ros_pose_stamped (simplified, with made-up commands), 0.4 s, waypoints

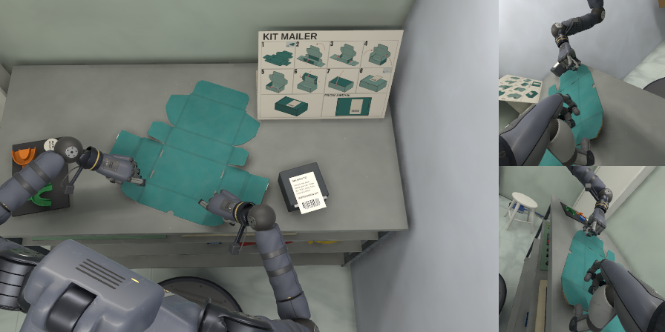R 392 -59 31, 5 17 -99, 25 95 17, 29, tips 16 16 107, 16 77 107, 6 43 74, -10 40 66, -21 39 60. L 415 220 32, 2 -17 -99, -9 98 -17, 29, tips 16 -16 107, 16 -77 108, 6 -44 74, -10 -40 66, -21 -39 60. Base. Camera 80 -228 1314, 35 9 -93, 26 -96 1
right_pose: {position: {x: 0.3923, y: -0.0587, z: 0.0313}, orientation: {x: 0.127, y: 0.988, z: 0.085, w: 0.013}}
right_gripper: {position: 0.0289}
right_thumb: {thumb_x: 0.0159, thumb_y: 0.0163, thumb_z: 0.1070}
right_index: {index_x: 0.0160, index_y: 0.0771, index_z: 0.1073}
right_middle: {middle_x: 0.0063, middle_y: 0.0434, middle_z: 0.0739}
right_ring: {ring_x: -0.0097, ring_y: 0.0403, ring_z: 0.0658}
right_little: {little_x: -0.0212, little_y: 0.0393, little_z: 0.0596}
left_pose: {position: {x: 0.4147, y: 0.2198, z: 0.0324}, orientation: {x: -0.047, y: 0.995, z: -0.085, w: 0.007}}
left_gripper: {position: 0.0288}
left_thumb: {thumb_x: 0.0161, thumb_y: -0.0165, thumb_z: 0.1070}
left_index: {index_x: 0.0163, index_y: -0.0770, index_z: 0.1078}
left_middle: {middle_x: 0.0062, middle_y: -0.0436, middle_z: 0.0744}
left_ring: {ring_x: -0.0097, ring_y: -0.0400, ring_z: 0.0663}
left_little: {little_x: -0.0212, little_y: -0.0393, little_z: 0.0600}
base: {forward: 0.0000, left: 0.0000, turn_left: 0.000}

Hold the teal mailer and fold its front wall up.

right_pose: {position: {x: 0.3902, y: -0.0728, z: 0.0327}, orientation: {x: 0.144, y: 0.986, z: 0.086, w: 0.013}}
right_gripper: {position: 0.0279}
right_thumb: {thumb_x: 0.0162, thumb_y: 0.0176, thumb_z: 0.1057}
right_index: {index_x: 0.0156, index_y: 0.0773, index_z: 0.1076}
right_middle: {middle_x: 0.0063, middle_y: 0.0434, middle_z: 0.0740}
right_ring: {ring_x: -0.0098, ring_y: 0.0404, ring_z: 0.0650}
right_little: {little_x: -0.0210, little_y: 0.0393, little_z: 0.0597}
left_pose: {position: {x: 0.4151, y: 0.2348, z: 0.0332}, orientation: {x: -0.064, y: 0.994, z: -0.085, w: 0.006}}
left_gripper: {position: 0.0279}
left_thumb: {thumb_x: 0.0161, thumb_y: -0.0171, thumb_z: 0.1064}
left_index: {index_x: 0.0155, index_y: -0.0771, index_z: 0.1074}
left_middle: {middle_x: 0.0062, middle_y: -0.0436, middle_z: 0.0745}
left_little: {little_x: -0.0215, little_y: -0.0393, little_z: 0.0597}
